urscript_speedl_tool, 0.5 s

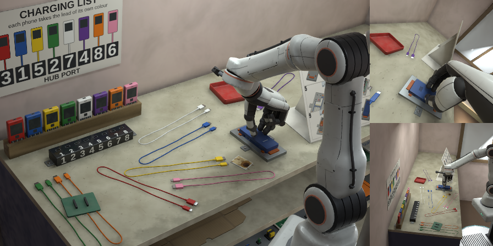R 320 1084 1564, 2 100 2, 79 -3 61, 16, tips 22 49 175, 33 87 177, 9 87 177, -14 57 92, -30 56 84. Camera 1139, 5 57 82, 100 -8 0

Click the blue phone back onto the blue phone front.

speedl(in_tool([0.001, 0.000, 0.010, 0.00, 0.00, 0.00]), a=5)
rq_move(210)
set_thumb([-0.001, -0.009, 0.002])
set_index([0.002, 0.003, 0.001])
set_middle([0.000, 0.006, 0.002])
set_ring([0.000, 0.000, 0.004])
set_little([0.000, 0.000, 0.002])
